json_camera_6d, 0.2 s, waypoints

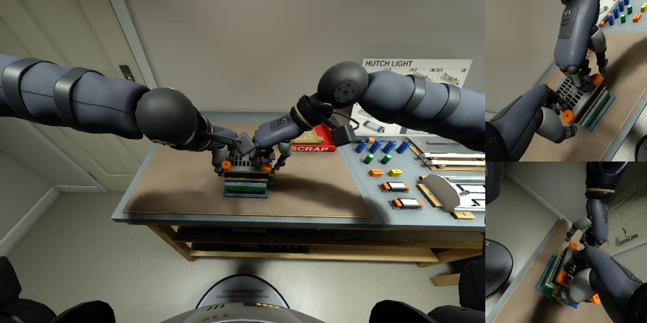R 62 10 413, 0 67 74, -100 -5 4, 22, tips 15 21 125, 15 72 125, 6 43 74, -10 40 66, -21 39 60. L -42 8 417, 0 67 74, -41 68 -62, 22, tips 15 -21 125, 15 -72 126, 6 -44 74, -10 -40 66, -21 -39 60. Base. Head 0 48. Camera 466, 0 -67 -74
{"right": {"position": [0.062, 0.010, 0.413], "rotation": [-0.064, 0.742, -0.668, -0.998, -0.047, 0.043], "gripper": 0.022, "thumb": [0.015, 0.021, 0.125], "index": [0.015, 0.072, 0.125], "middle": [0.006, 0.043, 0.074], "ring": [-0.010, 0.040, 0.066], "little": [-0.021, 0.039, 0.060]}, "left": {"position": [-0.042, 0.008, 0.417], "rotation": [0.913, 0.304, -0.271, -0.407, 0.675, -0.615], "gripper": 0.022, "thumb": [0.015, -0.021, 0.125], "index": [0.015, -0.072, 0.126], "middle": [0.006, -0.044, 0.074], "ring": [-0.010, -0.040, 0.066], "little": [-0.021, -0.039, 0.060]}, "base": [0.000, 0.000, 0.000], "head": [-0.002, 0.837]}

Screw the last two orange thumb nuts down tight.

{"right": {"position": [0.062, 0.010, 0.414], "rotation": [0.383, 0.686, -0.618, -0.924, 0.285, -0.256], "gripper": 0.022, "thumb": [0.015, 0.021, 0.125], "index": [0.015, 0.072, 0.125], "middle": [0.006, 0.044, 0.074], "ring": [-0.010, 0.041, 0.065], "little": [-0.021, 0.039, 0.059]}, "left": {"position": [-0.042, 0.007, 0.418], "rotation": [0.999, -0.028, 0.029, 0.040, 0.739, -0.673], "gripper": 0.022, "thumb": [0.016, -0.020, 0.125], "index": [0.015, -0.072, 0.126], "middle": [0.006, -0.044, 0.074], "ring": [-0.010, -0.040, 0.065], "little": [-0.021, -0.039, 0.060]}, "base": [0.000, 0.000, 0.000], "head": [-0.003, 0.837]}
